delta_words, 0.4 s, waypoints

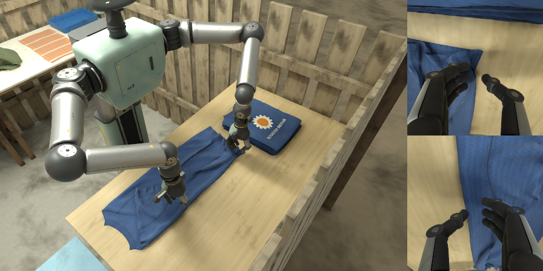R -122 986 592, 4 100 5, -77 0 64, 24, tips 0 -21 145, 23 20 146, 0 20 146, -23 20 146. L 142 992 869, 1 100 0, 76 0 -64, 24, tips 0 22 145, 23 -20 146, 0 -20 147, -23 -20 147. Base. Camera 1056, -1 72 69, 100 2 0

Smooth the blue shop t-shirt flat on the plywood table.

R right 18 up 11 away 150 tipaway 4 tipright 3t500500500r500499500 L right 0 open 1t500500500i500500500m500500500r500500500 B500500500
